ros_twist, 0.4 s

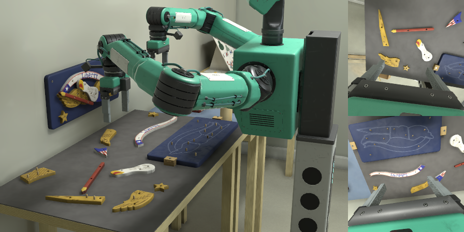R 502 -49 285, -1 0 -100, 0 100 0, 110. L 452 405 249, -1 0 -100, 0 -100 0, 110. Base. Camera -263 1721 715, 35 -88 -31, -93 -37 0

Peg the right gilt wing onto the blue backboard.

right_twist: {linear: {x: -0.007, y: 0.012, z: 0.004}, angular: {x: -0.01, y: -0.01, z: 0.00}}
right_gripper: {position: 0.110}
left_twist: {linear: {x: -0.007, y: 0.012, z: -0.001}, angular: {x: -0.01, y: -0.01, z: 0.00}}
left_gripper: {position: 0.110}
cmd_vel: {linear: {x: -0.102, y: 0.178}, angular: {z: -0.051}}
